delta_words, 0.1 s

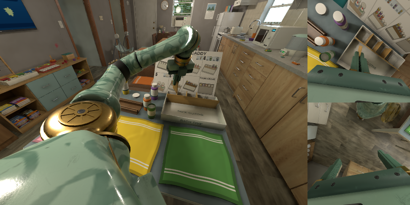R 399 195 -199, 0 100 0, -47 0 88, 110. L 114 264 509, -4 96 26, 99 -1 17, 3. Base. Head 62 38. Camera 434, 0 61 79, 100 0 0

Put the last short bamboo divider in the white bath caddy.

R right 0 tipaway 0 L right 42 down 2 away 2 cw 4 close 3 B500500500 E500500
